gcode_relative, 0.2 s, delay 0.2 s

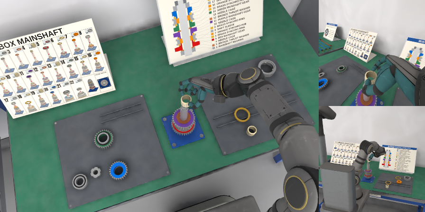R 485 13 225, -16 63 -76, 97 25 0, 17, tips 14 19 91, 15 58 92, 5 38 53. Base. Camera 151 165 983, 41 -9 -91, -31 -95 -5

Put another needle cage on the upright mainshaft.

G91 G1 X0.0 Y0.6 Z-0.1 A0.0 B0.4 C0.3 S13.6
M100 (thumb) 0.0 -1.0 0.0
M100 (index) 0.0 1.0 0.0
M100 (middle) 0.0 -1.3 2.5
